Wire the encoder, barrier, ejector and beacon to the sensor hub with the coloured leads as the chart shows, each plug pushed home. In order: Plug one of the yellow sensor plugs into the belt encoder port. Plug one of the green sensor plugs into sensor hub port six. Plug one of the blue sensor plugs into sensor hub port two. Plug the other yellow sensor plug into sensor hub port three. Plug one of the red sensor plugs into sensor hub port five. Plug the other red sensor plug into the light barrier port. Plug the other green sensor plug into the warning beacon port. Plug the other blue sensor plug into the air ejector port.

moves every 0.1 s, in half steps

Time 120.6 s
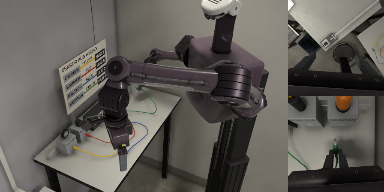C535 R490766654469594513540501592013e573682605 L479663404500600500467500595110e553592394

R477546537502514500500
R475538521
R478528511
R488514504
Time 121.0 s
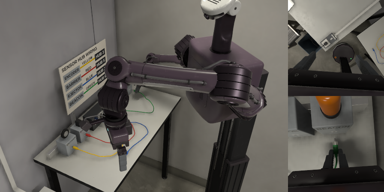C535 R486774661470594515545500589013e563685607 L479664404500600500467500595110e553592394

R498504500500502500500
R502498500
hold
hold
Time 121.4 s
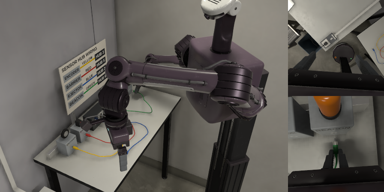C535 R485776661470594515546500589013e562685607 L479663404500600500467500595110e553592394

hold
hold
R496498500
R492496502
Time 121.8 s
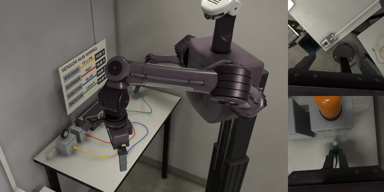C535 R484776661470594515546500589013e561685607 L479664404500600500467500595110e553592394

R492496504
R494498504
R492498504
R490498504
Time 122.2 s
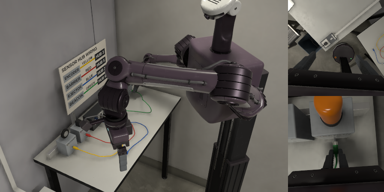C535 R481776663470594515546500589013e558685608 L479664404500600500467500595110e553592394

R490498504
R490496504
R488496506
R484496509
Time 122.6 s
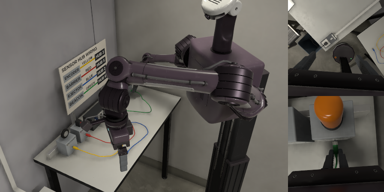C535 R480776663471595515546500589013e555684608 L479663404500600500467500595110e553592394

R484496509502500504500
R482496509
hold
hold
